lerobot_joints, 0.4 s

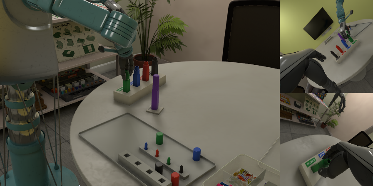R joints 65 70 -95 123 39 -37 37, 394 -238 124, -1 -1 -100, 81 58 -1, 35, tips 15 22 124, 21 72 125, 4 72 126. L joints 68 23 -52 56 101 -69 -64, 592 103 234, 4 -26 -97, -17 95 -26, 96, tips 15 12 123, 21 -106 124, 4 -106 125. Torso joints 353. Base. Camera -444 -1375 747, 56 69 -45, 78 -62 2
{"right_j1.pos": 65.4, "right_j2.pos": 69.7, "right_j3.pos": -95.0, "right_j4.pos": 122.5, "right_j5.pos": 39.0, "right_j6.pos": -36.9, "right_j7.pos": 37.4, "right_grip.pos": 37, "right_thumb_x.pos": 14.8, "right_thumb_y.pos": 21.8, "right_thumb_z.pos": 124.3, "right_index_x.pos": 21.2, "right_index_y.pos": 72.1, "right_index_z.pos": 125.3, "right_middle_x.pos": 3.7, "right_middle_y.pos": 71.8, "right_middle_z.pos": 125.5, "left_j1.pos": 67.7, "left_j2.pos": 23.4, "left_j3.pos": -52.2, "left_j4.pos": 56.1, "left_j5.pos": 100.5, "left_j6.pos": -68.9, "left_j7.pos": -64.5, "left_grip.pos": 100, "left_thumb_x.pos": 15.2, "left_thumb_y.pos": 12.0, "left_thumb_z.pos": 123.1, "left_index_x.pos": 21.2, "left_index_y.pos": -105.7, "left_index_z.pos": 124.2, "left_middle_x.pos": 4.1, "left_middle_y.pos": -106.2, "left_middle_z.pos": 125.3, "t1.pos": 352.5, "forward.pos": 0.0, "left.pos": 0.0, "turn_left.pos": 0.0}

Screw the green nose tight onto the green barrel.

{"right_j1.pos": 80.9, "right_j2.pos": 67.0, "right_j3.pos": -109.1, "right_j4.pos": 111.6, "right_j5.pos": 90.0, "right_j6.pos": -28.1, "right_j7.pos": -28.9, "right_grip.pos": 37, "right_thumb_x.pos": 15.0, "right_thumb_y.pos": 21.7, "right_thumb_z.pos": 124.4, "right_index_x.pos": 21.2, "right_index_y.pos": 72.2, "right_index_z.pos": 125.3, "right_middle_x.pos": 3.7, "right_middle_y.pos": 71.9, "right_middle_z.pos": 125.5, "left_j1.pos": 67.8, "left_j2.pos": 23.4, "left_j3.pos": -52.2, "left_j4.pos": 56.2, "left_j5.pos": 100.5, "left_j6.pos": -68.9, "left_j7.pos": -64.4, "left_grip.pos": 100, "left_thumb_x.pos": 15.2, "left_thumb_y.pos": 12.0, "left_thumb_z.pos": 123.1, "left_index_x.pos": 21.2, "left_index_y.pos": -105.6, "left_index_z.pos": 124.2, "left_middle_x.pos": 4.1, "left_middle_y.pos": -106.2, "left_middle_z.pos": 125.3, "t1.pos": 351.9, "forward.pos": 0.2, "left.pos": 0.0, "turn_left.pos": 0.0}
